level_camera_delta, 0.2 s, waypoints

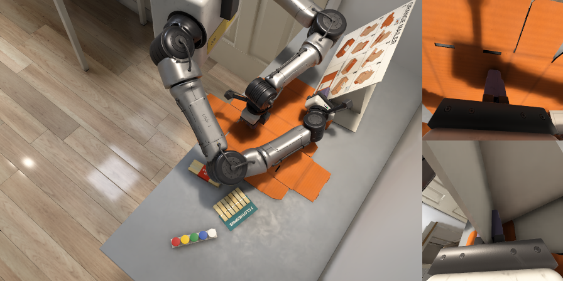R 459 967 712, 42 14 89, 75 50 -44, 3. L 198 1011 608, 0 100 0, 64 0 77, 0. Base. Camera 1893, 5 88 47, 100 -6 0

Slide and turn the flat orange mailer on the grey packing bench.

R500500500500501500497 L501512500500500500500 B500500501
